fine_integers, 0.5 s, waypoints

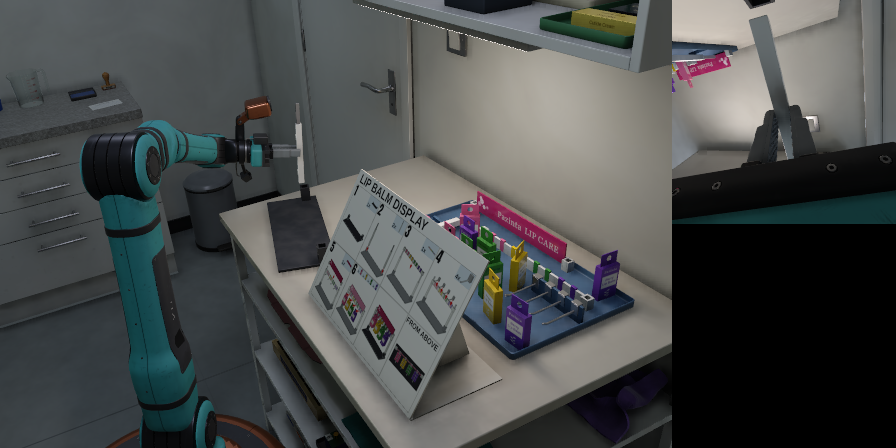R 622 361 159, 90 -42 -15, 42 91 0, 15. Base. Camera -135 -1032 809, 46 74 -49, 82 -56 -8
62217,36137,15906,3696,16880,-3225,1514,0,0,0

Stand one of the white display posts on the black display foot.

62469,36329,15029,3508,16353,-3251,9,-11,-3,0
